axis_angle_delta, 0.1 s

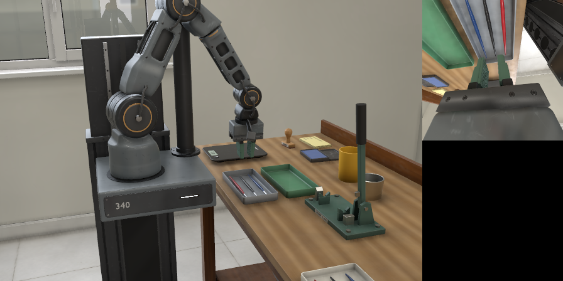R -30 350 112, -10 0 -99, -1 -100 0, 21. Camera 1229 -90 555, -93 24 -29, 26 96 -3

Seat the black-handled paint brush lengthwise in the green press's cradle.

position: -0.3 0.1 -3.1; rotation: 0.87 0.48 -0.09 0.4
